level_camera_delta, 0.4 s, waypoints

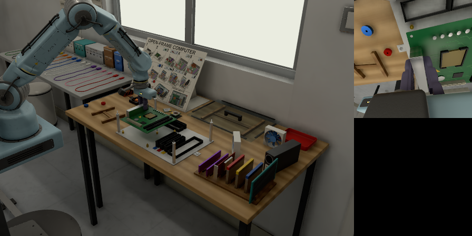R -152 646 1356, 0 100 -1, 72 0 -69, 18. Base. Camera 742, 0 46 89, 100 0 0

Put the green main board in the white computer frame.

R500527500499500500482
